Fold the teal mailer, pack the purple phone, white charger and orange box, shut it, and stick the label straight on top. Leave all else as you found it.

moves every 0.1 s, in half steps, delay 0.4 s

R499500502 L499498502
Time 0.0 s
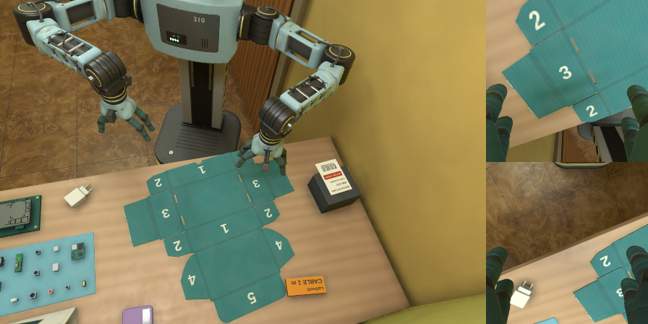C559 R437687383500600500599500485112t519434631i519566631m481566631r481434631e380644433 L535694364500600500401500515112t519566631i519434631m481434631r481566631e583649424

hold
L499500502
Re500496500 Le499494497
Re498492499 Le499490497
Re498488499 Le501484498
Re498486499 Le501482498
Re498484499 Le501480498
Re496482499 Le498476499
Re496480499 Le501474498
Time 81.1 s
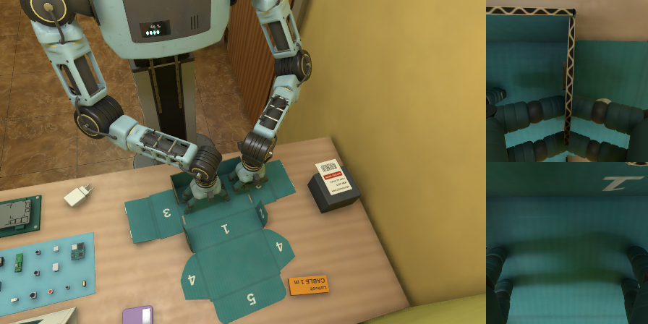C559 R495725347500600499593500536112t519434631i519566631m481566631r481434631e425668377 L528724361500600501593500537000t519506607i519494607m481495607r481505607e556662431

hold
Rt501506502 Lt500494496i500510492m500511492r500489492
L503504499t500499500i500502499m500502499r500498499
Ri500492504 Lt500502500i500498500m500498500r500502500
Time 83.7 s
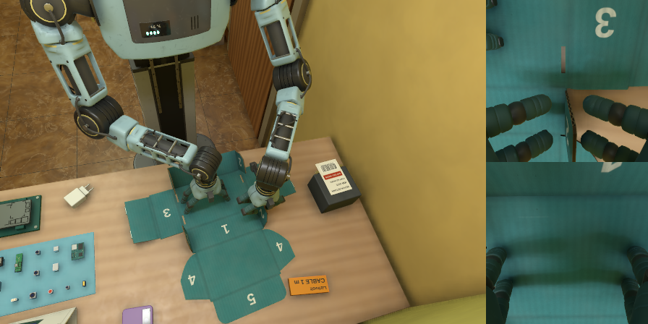C559 R495725347500600499593500536112t519434631i519566631m481566631r481434631e425668377 L536719341500600500593500536023t519519608i519480609m481481609r481520609e553656415

Lt500496500i500505500m500505500r500495500
Lt500496500i500505500m500505500r500495500
Lt500496500i500505500m500505500r500495500
Lt500496500i500505500m500505500r500495500
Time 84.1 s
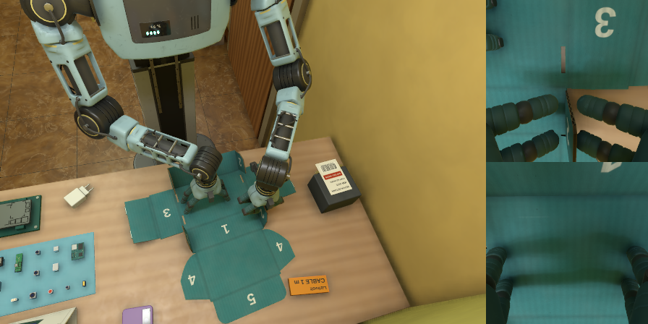C559 R495725347500600499593500536112t518434631i519566631m481566631r481434631e425668377 L536719341500600500593500536013t519515608i519486609m481486609r481514609e553656415

Rt500506502m500496502 Lt500496500i500505500m500505500r500495500
Rr500506502 Lt500496501m500499500r500501500
L500502500t500499500i500500499m500501499r500499499
Lt500500499i500502498m500503498r500497498
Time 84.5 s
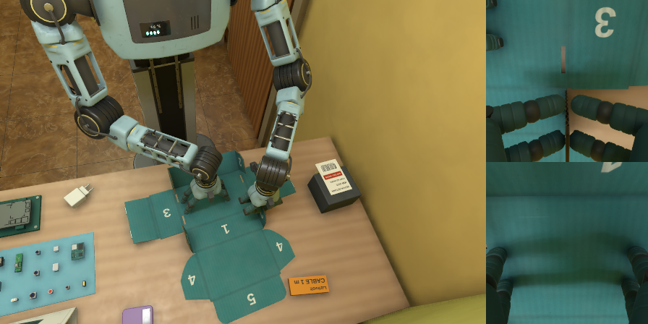C559 R495725347500600499593500536112t518434632i519566631m481566631r481434631e425668377 L536719341500600500593500536002t519510608i519492609m481491609r481509609e553656415

Ri500492504 L498502499r500496498
Rt501505502 Lm500503498
Rt501505501
Ri500491503
Rr500505501
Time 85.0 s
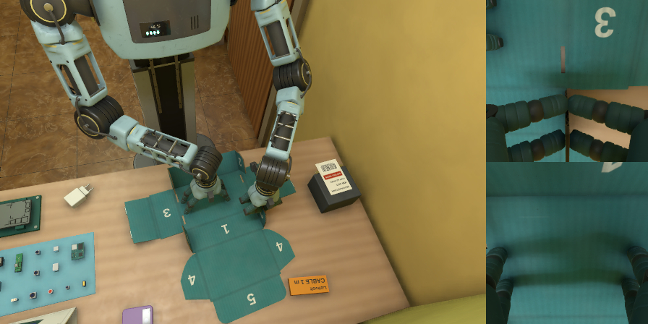C559 R495725347500600499593500536112t518434631i519566631m481566631r481434631e425668377 L536719341500600500593500536000t519507609i519494609m481492609r481508609e553656415

L498500499
hold
Rt500505502
L498502499
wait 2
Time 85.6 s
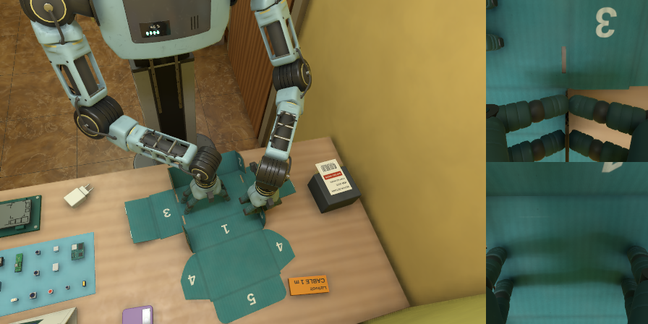C559 R495725347501600499593500536112t519434631i519566631m481566631r481434631e425668377 L536719341500600500593500536000t519508608i519494609m481493609r481508609e553656415

Rr500505503 L497498503
L494496513
Rt500505503 L491494522
Ri500491503 L487492532
Ri500491502r500506502 L484492537
L482496540
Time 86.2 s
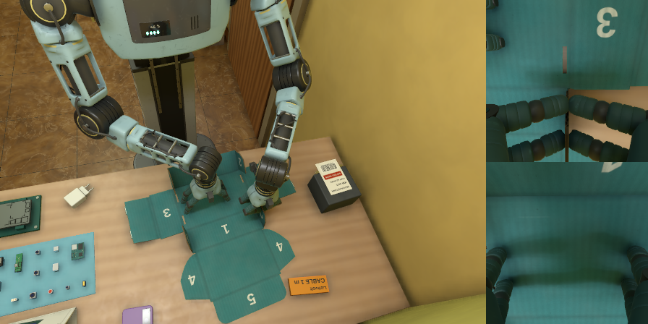C559 R495725347501600500593500536112t519434631i519566631m481566631r481434631e425668377 L536719341500600500593500536000t519508608i519494609m481493609r481508609e553656415

L481502544
L481508544
Rr500506502 L482514542m500502499
L483520539
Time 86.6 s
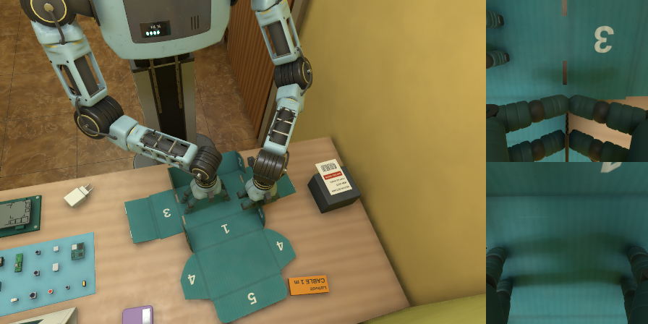C559 R496725347500600499593500536112t518434631i519566631m481566631r481434631e425668377 L534718345500600500593500536000t519508608i519494609m481492609r481508610e554658419

Rt501506501 L486524535
Ri500492503 L487528532
L489528526
L491528520
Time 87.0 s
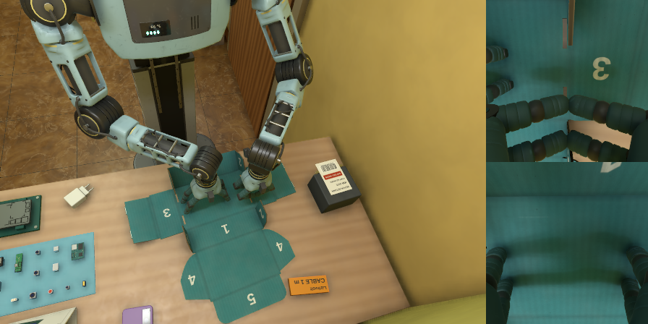C559 R496725347500600499593500536112t518434631i519566631m481566631r481434631e425668377 L531719353500600500593500536000t519508608i519494609m481494608r481507609e556660425

Rr500506502 L493522515
hold
Ri500491504
Rt500505503
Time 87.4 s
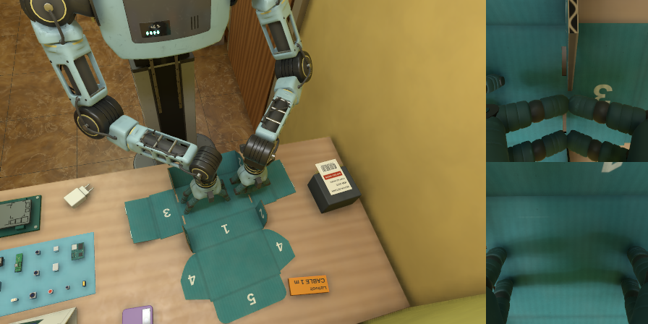C559 R495725347500600499593500536112t519434631i519566631m481566631r481434631e425668377 L529723358500600500593500536000t519508608i519494609m481494608r481507609e556661429

hold
hold
L505494491
L510488482t500502500i500498500m500499500r500502500
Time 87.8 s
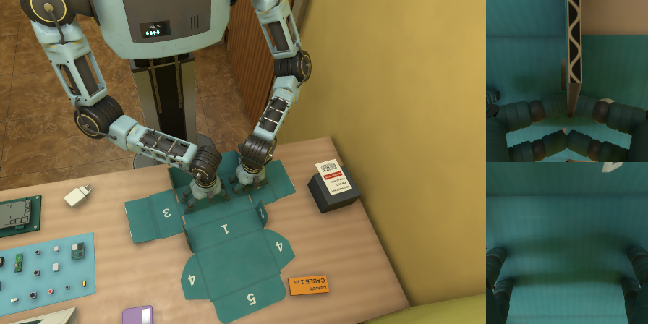C559 R495725347500600499593500536112t519434631i519566631m481566631r481434631e425668377 L528726360500600500593500536000t519508608i519494609m481494608r481507609e556662431

L516484472t500507500i500491500m500492500r500508500
L518484464t500510500i500487500m500488500r500512500
L521486456
L521484450
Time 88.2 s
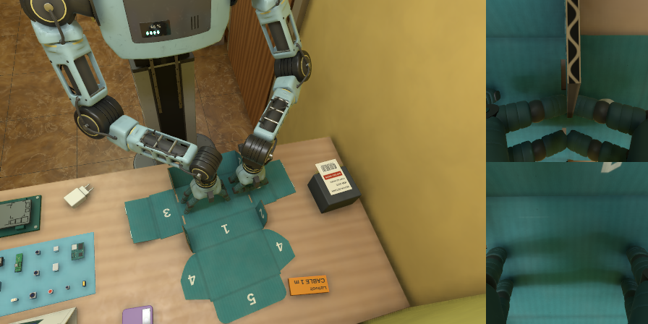C559 R495725347500600499593500536112t518434631i519566631m481566631r481434631e425668377 L528725360500600500593500536000t519508608i519494609m481494608r481507609e556662431

L520484446
Rr500506503 L521486444
Rt501505502 L521486444501498498500
Rt501505501 L520486448
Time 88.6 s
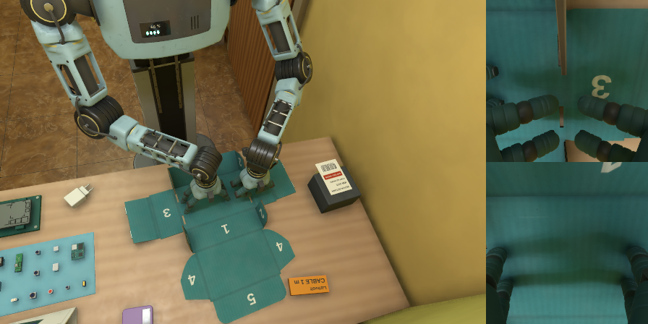C559 R495725347500600499593500536112t518434631i519566631m481566631r481434631e425668377 L531723355500600500593500536017t519517608i519484609m481484609r481516609e556660426

L513490462
L507494479498500499500
hold
Ri500491503
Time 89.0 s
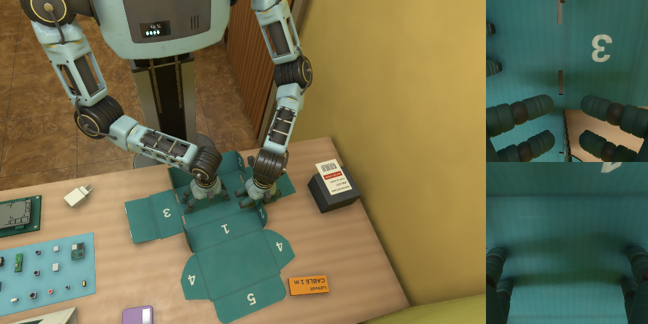C559 R495725347500600499593500536112t518434631i519566631m481566631r481434631e425668377 L535720346500600500593500536021t519518608i519481609m481482609r481519609e554658419

Rr500507502
Ri500491502
Rt500505502 Lt500496500i500505500m500504500r500495500
L498502499
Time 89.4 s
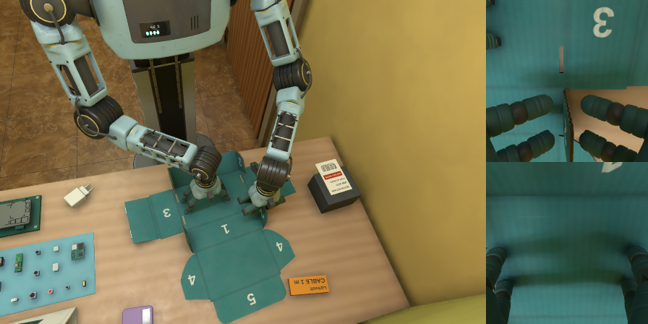C559 R495725347501600499593500536112t519434631i519566631m481566631r481434631e425668377 L537719341500600500593500537021t519518608i519481609m481481609r481519609e553656415

Lt500496500m500504500r500495500
L496502499t500496500i500505500m500504500r500495500
Lt500496500i500505500m500504500r500495500
Ri500492503 L496500499t500496500i500505500m500504500r500495500
Rr500507502 Lt500496500i500505500m500504500r500495500
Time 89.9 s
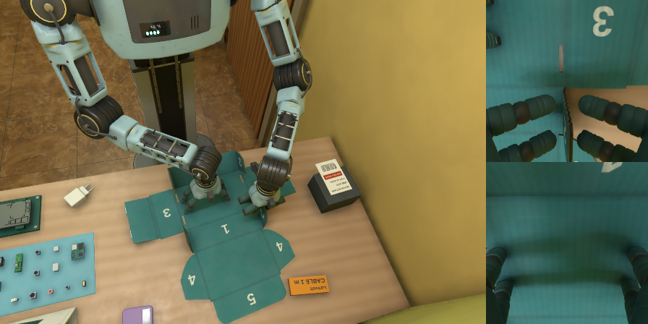C559 R495725347500600499593500536112t519434631i519566631m481566631r481434631e425668377 L537719341500600500593500537015t519516608i519484609m481484609r481516609e553656415

Ri500492504 L496500499t500496500i500505500m500504500r500495500
Lt500496500i500505500m500504500r500495500
Rt500505503m500495501 Lt500496501m500500501r500500499
Lt500498498i500503497m500504497r500496496
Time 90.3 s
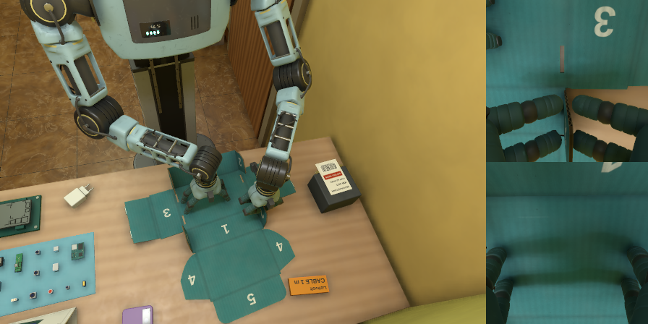C559 R495725347500600499593500536112t519434631i519566630m481566631r481434631e425668377 L536719341500600500593500537006t519512608i519489609m481488609r481511609e553656415

Ri500491503 Lt500500499i500501498m500502498r500498498
hold
hold
Rm500496502 L501498498m500501499
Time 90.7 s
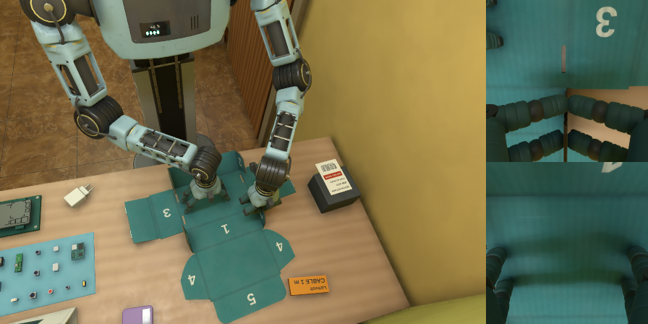C559 R495725347500600499593500536112t519434631i519566631m481566631r481434631e425668377 L536719341500600500593500537000t519507609i519494609m481491609r481507610e553656415

Rr500506503 L503498499t500503500i500498500m500499500r500501500
Rt501506501 L505498497t500507500i500492500m500494500r500507500
L506498494t500510500i500489500m500492500r500510500
L511498478m500493500r500509500
Rr500506502 L518498460
L522498446
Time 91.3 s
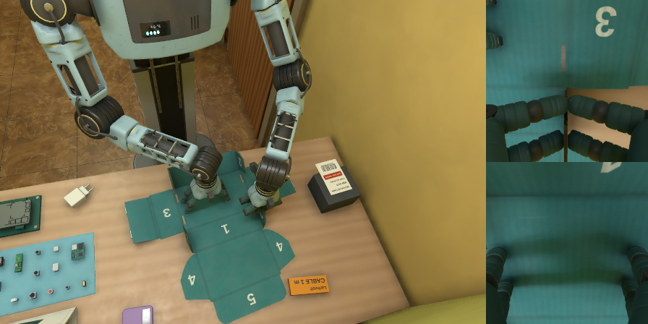C559 R495725347500600500593500536112t518434632i519566631m481566631r481434631e425668377 L536719341500600500593500537000t519508609i519493609m481491609r481507609e553656415

Rm500496502 L522498442
Rt500505502 L514498458500500500500
hold
hold
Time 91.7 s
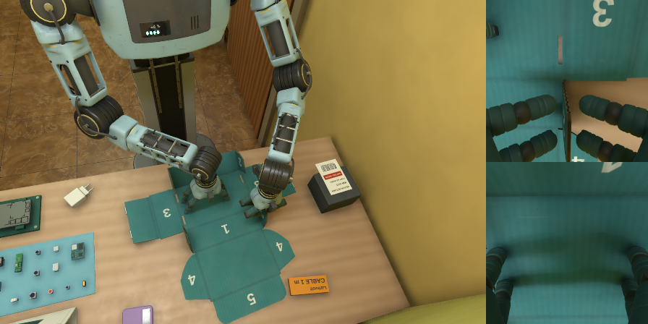C559 R495725347500600499593500536112t519434631i519566631m481566631r481434631e425668377 L538719338500600500593500537018t519518609i519483609m481483609r481517609e552655412

L501500498
Rr500505502
hold
Lt500495500i500505500m500505500r500495500
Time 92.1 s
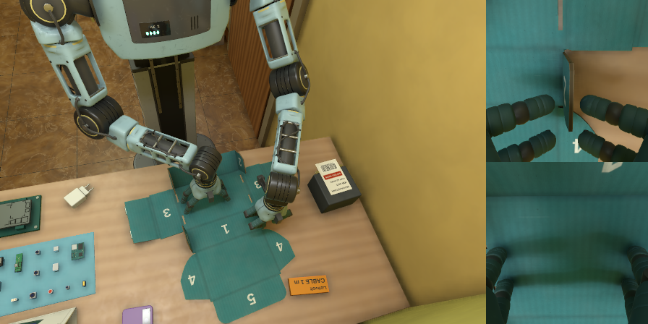C559 R495725347500600499593500536112t519434631i519566631m481566631r481434631e425668377 L541718330500600500593500537019t519518609i519482609m481483609r481518609e549651405

L498500499
L496500499r500495500
Rt500505503 Lt500495500i500505500m500505500r500495500
L497500497m500505500r500495500
L497500497t500495500i500504500m500505500r500495500
Lt500495500i500504500m500505500r500495500
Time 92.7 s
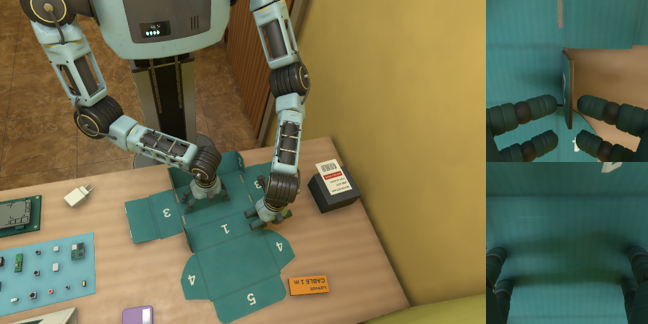C559 R495725347501600499593500536112t519434631i519566631m481566631r481434631e425668377 L541718330500600500593500537013t519514609i519485609m481486609r481515609e549651405

L496500499t500495500i500504500m500505500r500495500
Lt500501500i500501500m500501500r500499500
Lt500497496i500507494m500506494r500493494
Rt501505501i500491502 L498502499t500492492i500514488m500513488r500487488
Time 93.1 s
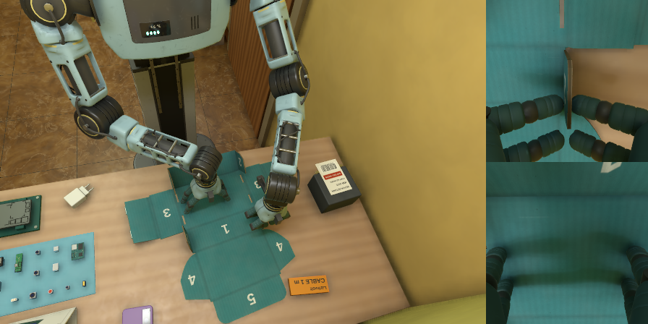C559 R495725347500600499593500536112t518434632i519566631m481566631r481434631e425668377 L541718330500600500593500537003t519509609i519490609m481491609r481509609e549651404

Lt500488490i500517484m500516484r500483483
Lr500485485
Rt500506502 Lm500515486r500484485
Ri500492503 Lt500490493m500506502r500494502
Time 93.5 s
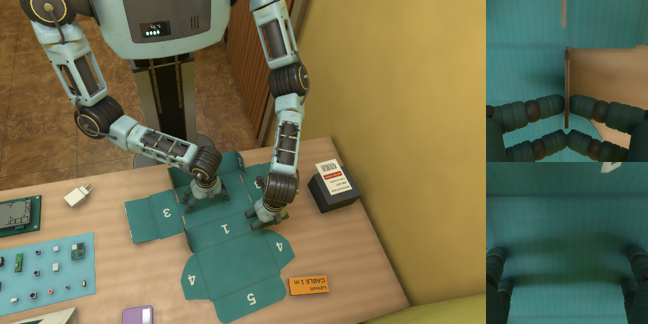C559 R495725347500600499593500536112t518434632i519566631m481566631r481434631e425668377 L540718330500600500593500537000t519508609i519492609m481494609r481506609e548651404

Lm500503503r500497503
Lm500503503r500498503
Lm500501503r500499503
Ri500492504 Lm500501503r500500503
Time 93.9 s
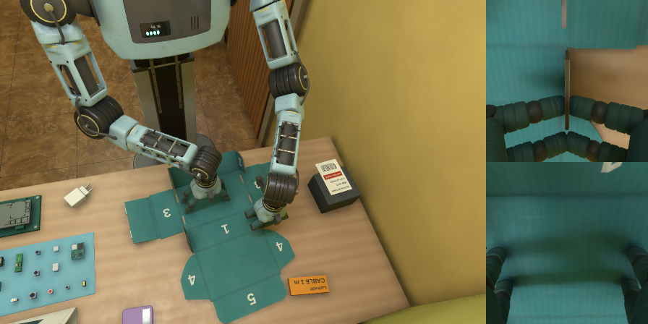C559 R495725347500600499593500536112t519434631i519566631m481566631r481434631e425668377 L540718330500600500593500537000t519506607i519494607m481495607r481505607e548651404

Lm500500503r500500503
Li500516486m500499504r500501504
Lm500499504r500501504
R492526504
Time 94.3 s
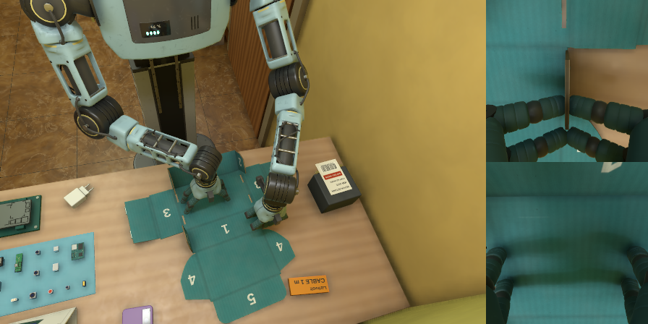C559 R495725347500600499593500536112t519434631i519566631m481566631r481434631e425668377 L540718330500600500593500537000t519506608i519494608m481494613r481506614e548651404

hold
Rr500505501
Rm500495501
Ri500491502
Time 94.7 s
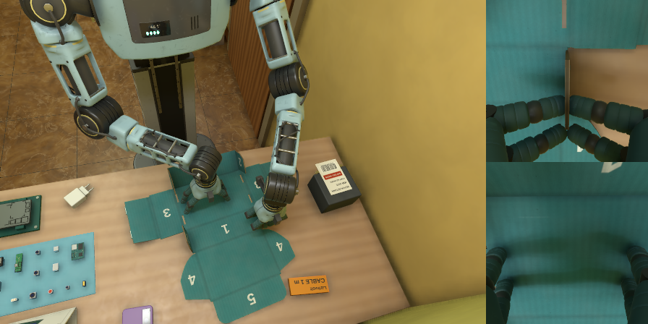C559 R495725347501600499593500536112t519434631i519566631m481566631r481434631e425668377 L540718330500600500593500537000t519506608i519494608m481492619r481508619e548651404

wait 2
Rr500504502 Lm500496504r500504504
Lm500490505r500510505
Lm500490505
Lm500491504r500509504
Rr500505502 Lm500493504r500507504
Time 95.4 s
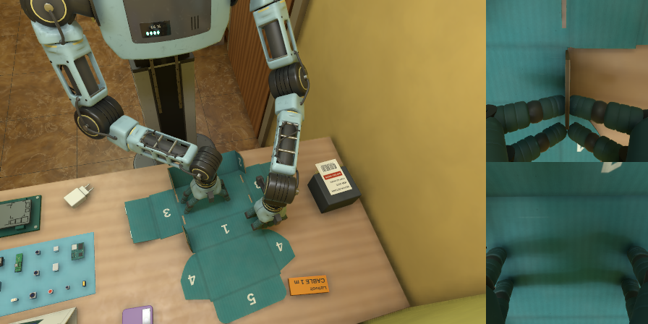C559 R495725347500600500593500536112t518434631i519566631m481566630r481434631e425668377 L540718330500600500593500537000t519506608i519494608m481492620r481509620e548651404

Ri500491504 Lm500495503
Rm500496503 Lm500495503r500505503
Rt501506503
Rr500505503
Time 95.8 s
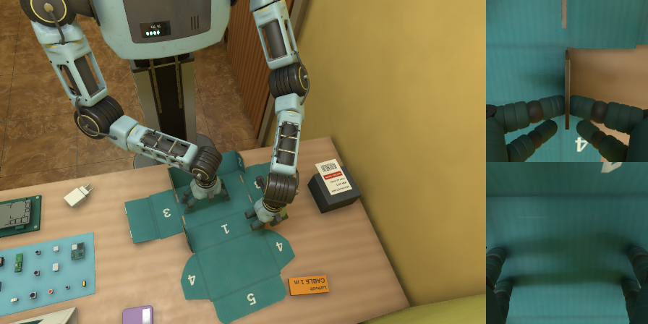C559 R495725347500600499593500536112t518434631i519566631m481566630r481434631e425668377 L540718330500600500593500537000t519506608i519494608m481482625r481519626e548651404

hold
Rr500504502
hold
Rm500495501
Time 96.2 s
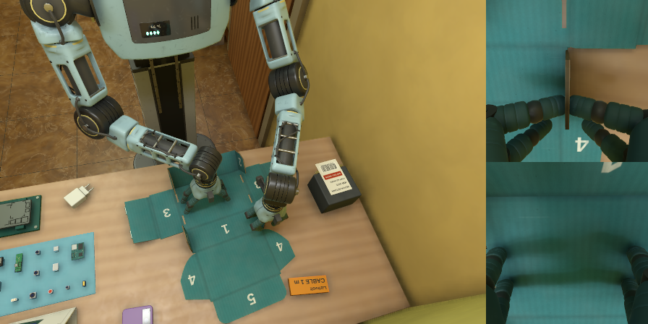C559 R495725347500600499593500536112t519434631i519566631m481566631r481434631e425668377 L540718330500600500593500537000t519506608i519494608m481477629r481524629e548651404

Rt500506502
L497498503498500499500
Rt500506501i500492503 L494492511496500499500
Rm500496501 L490488518494500498500
L487486525492500497500
L485486533492500497500
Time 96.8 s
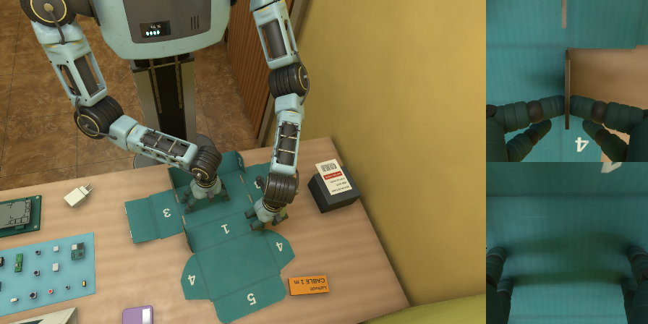C559 R495725347500600499593500536112t519434632i519566631m481566631r481434632e425668377 L540718330500600500593500537000t519506608i519494608m481476629r481524629e548651404

L482488540491500497500
Rr500505501 L481492544491500497500
Rm500496502 L478496546491500497500
Ri500491502 L478502547491500497500
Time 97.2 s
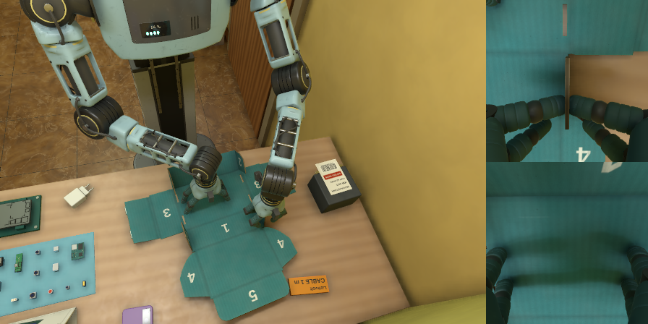C559 R495725347500600499593500537112t519434631i519566631m481566631r481434631e425668377 L539716332502600496593500537000t519506608i519494608m481476629r481524629e551653408

L480508548491500497500
Rt501505503 L480516546489500496500
Rm500495502 L481522544489500494500
L483526539489500494500
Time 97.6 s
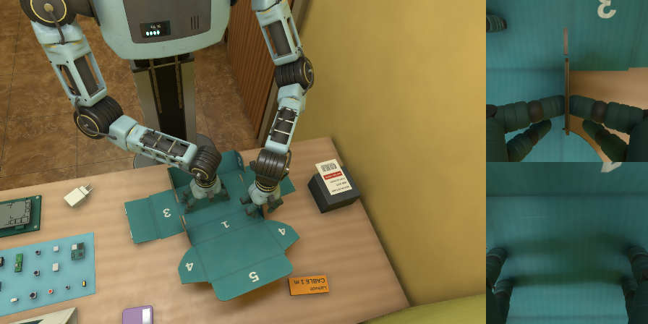C559 R495725347500600500593500537112t519434631i519566631m481566631r481434631e425668377 L536715339504599490593500537000t519506608i519494608m481476629r481524629e555656417

Ri500492503 L485530533491500495500
L487530527492500497500
Rr500504502 L488530523492500497500
L492524518
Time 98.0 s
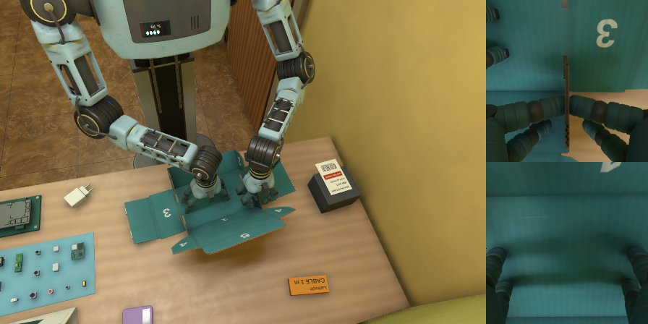C559 R495725347500600499593500537112t519434631i519566631m481566631r481434631e425668377 L533717346506598483593500537000t519506608i519494608m481476629r481524629e557659426

Ri500492504
hold
L497506501
Rt500506502
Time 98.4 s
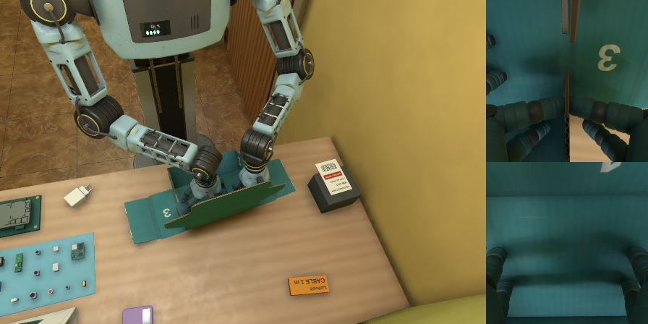C559 R495725347500600499593500537112t519434631i519566631m481566631r481434631e425668377 L532721351508597478593500537000t519506608i519494608m481476629r481524629e558661431

Rr500504502
R493524502t500509500i500490501m500491501r500508501
R493516502t500513500i500487500m500487500r500513500
R493504502i500488500r500512500
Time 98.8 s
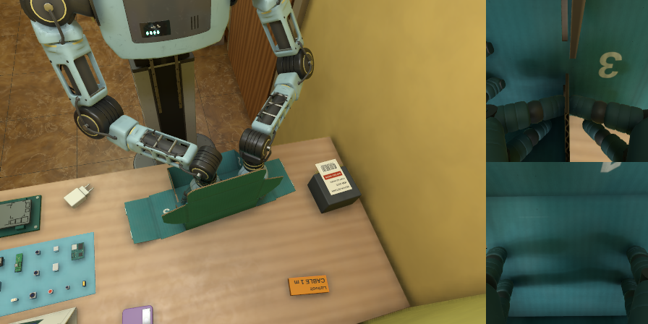C559 R495725347500600500593500537112t519434631i519566632m481566631r481434631e425668377 L531722352509597477593500537000t519506608i519494608m481476629r481524629e558661433

R493492502t500515501i500486501m500486501r500514501
R495482503t500514501i500486501m500486501r500514501
R497474501t500513497i500487500m500486498r500513499
R497468501t500512490i500488496m500488493r500512494
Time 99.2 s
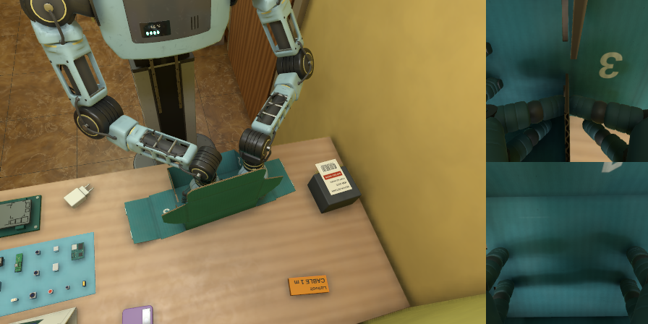C559 R495725347500600500593500537109t519438630i519564630m481563630r481437630e425668377 L531722351509597477593500537000t519506608i519494608m481476629r481524629e558661433

R499466502t500517483i500488489m500486486r500513487
R497466501t500515484i500483482m500484483r500516483
R492466504t500511488i500486484m500487486r500513485
R482466504t500508493i500489488m500490490r500510489
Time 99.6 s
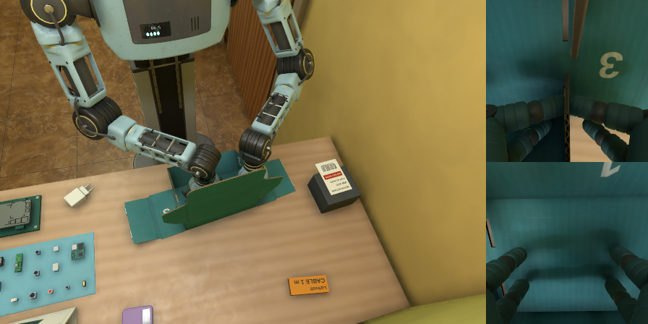C559 R495722348500600500593500537076t519456629i519548631m481546630r481454631e424668377 L531722351508597478593500537000t519506608i519494608m481476629r481524629e558661433

R470464507t500509497i500491493m500491494r500509493
R461462510t500503499i500492496m500491497r500509497
R454464510i500498500m500501500r500502500
R451468509t500508496i500492495m500492495r500508495
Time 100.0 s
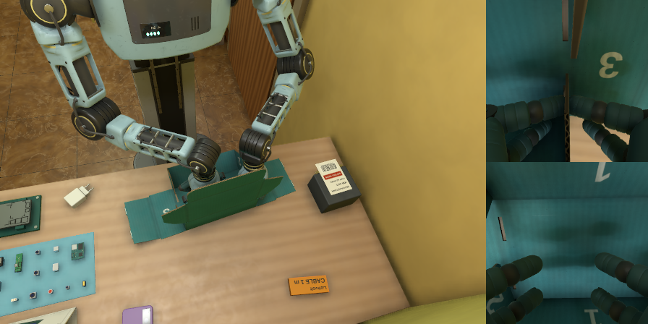C559 R494716348500600500593500537040t519473611i519530615m481529613r481471614e423668376 L531722351508597478593500537000t519506608i519494608m481476629r481524629e558661433

R449476506t500503500i500496499m500497499r500503499
R447486501t500504497i500491495m500491495r500508495
R446492499t500499501i500500501m500501501r500499501
R446496497500498500500i500501502m500501502r500499502
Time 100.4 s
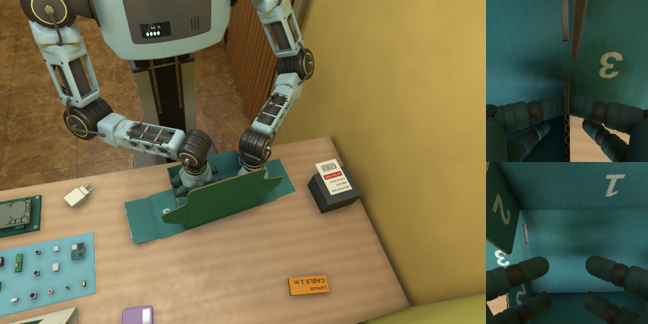C559 R488710349501600499593500536028t519478609i519523610m481522610r481478610e418669377 L531722351508597478593500537000t519506608i519494608m481476629r481524629e558661433

R449498496t500498502i500502502
R454502497t500499501
R467510497
R481520500
